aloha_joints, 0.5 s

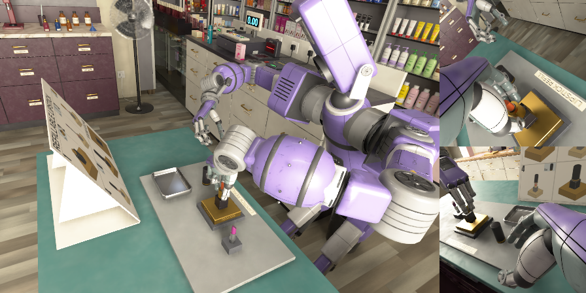R joints -37 81 72 129 120 -45 19, 398 -218 99, -16 69 -71, 97 24 0, 44, tips 15 17 124, 24 77 126, 7 76 125, -10 40 66. L joints 132 33 -92 90 126 -68 -53, 496 14 91, 0 0 -100, 26 97 0, 24, tips 15 -27 124, 23 -66 125, 6 -66 125, -10 -40 66. Torso joints 323. Base. Camera 802 490 566, -44 -73 -52, -88 47 8
[2.305, 0.575, -1.609, 1.579, 2.195, -1.190, -0.918, 0.25, 0.015, -0.027, 0.124, 0.023, -0.066, 0.125, 0.006, -0.066, 0.125, -0.010, -0.040, 0.066, -0.649, 1.414, 1.254, 2.244, 2.098, -0.779, 0.334, 0.46, 0.015, 0.017, 0.124, 0.024, 0.077, 0.126, 0.007, 0.076, 0.125, -0.010, 0.040, 0.066, 0.323, 0.000, 0.000, 0.000]

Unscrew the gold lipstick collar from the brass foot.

[2.248, 0.231, -1.549, 1.101, 2.263, -1.853, -1.818, 0.24, 0.014, -0.027, 0.124, 0.023, -0.065, 0.125, 0.006, -0.066, 0.125, -0.010, -0.040, 0.066, -0.650, 1.414, 1.252, 2.245, 2.097, -0.776, 0.334, 0.46, 0.015, 0.017, 0.124, 0.024, 0.077, 0.126, 0.007, 0.077, 0.125, -0.010, 0.040, 0.066, 0.324, 0.000, 0.000, 0.000]
